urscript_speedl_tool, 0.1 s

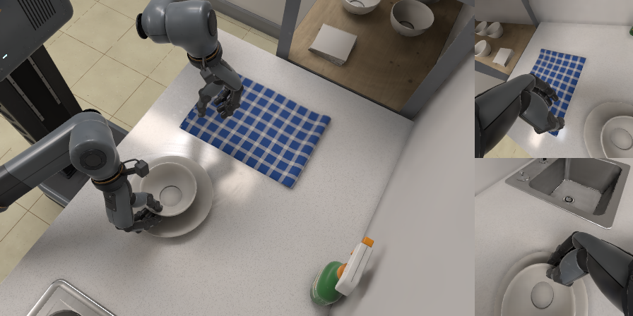R -148 791 251, 53 82 21, -32 42 -85, 3, tips 17 35 123, 24 55 125, 6 55 124, -13 51 121. L -26 699 456, -33 90 -29, -84 -42 -34, 35, tips 17 -21 124, 26 -73 125, 6 -72 125, -15 -72 121. Camera 848, 3 90 44, 100 -4 0

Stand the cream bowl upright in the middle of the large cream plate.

speedl(in_tool([0.035, 0.014, -0.098, 0.11, -0.17, 0.03]), a=5) # right
rq_move(197) # right
set_thumb([-0.001, -0.064, 0.000]) # right
set_index([0.000, 0.045, -0.021]) # right
set_middle([0.000, 0.066, 0.000]) # right
set_ring([-0.001, 0.068, 0.000]) # right
speedl(in_tool([0.021, 0.039, 0.070, -0.25, 0.14, -0.57]), a=5) # left
rq_move(164) # left
set_thumb([0.000, 0.000, 0.000]) # left
set_index([0.000, 0.000, 0.000]) # left
set_middle([0.000, 0.000, 0.000]) # left
set_ring([0.000, 0.000, 0.000]) # left
